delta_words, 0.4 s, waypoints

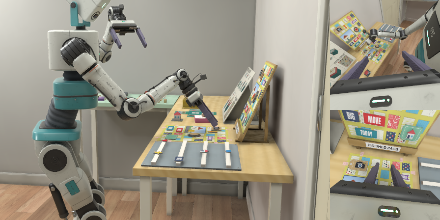R 225 377 1759, 61 79 -8, -13 0 -99, 44. L -162 37 2009, 39 65 -65, -87 2 -50, 128. Base. Camera 1236, 0 18 98, 100 0 0

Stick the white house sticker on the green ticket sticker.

R left 30 up 5 near 142 tipaway 1 tipleft 9 L right 0 tipaway 0 B500500500
